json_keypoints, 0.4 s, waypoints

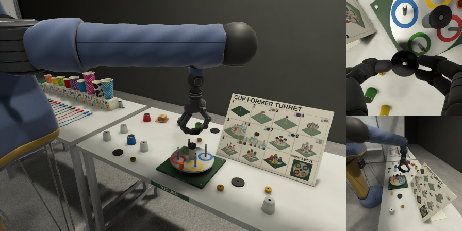R 716 -397 134, 1 -1 -100, -84 54 -1, 45, tips 0 -35 159, 15 33 160, -15 33 160. Base. Camera -248 -944 710, 75 53 -40, 57 -82 -2
{"arm": {"points": [715.6, -396.3, 254.2, 743.9, -414.5, 134.5, 688.8, -379.3, 133.9], "thumb": [0.0, -35.0, 158.9], "index": [15.2, 33.2, 160.1], "middle": [-15.2, 32.7, 159.7]}, "base": [0.0, 0.0, 0.000]}

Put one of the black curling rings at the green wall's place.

{"arm": {"points": [672.3, -389.8, 258.3, 693.0, -403.8, 138.2, 650.0, -376.4, 138.4], "thumb": [0.0, -30.0, 157.6], "index": [15.2, 28.3, 158.2], "middle": [-15.2, 27.9, 157.8]}}
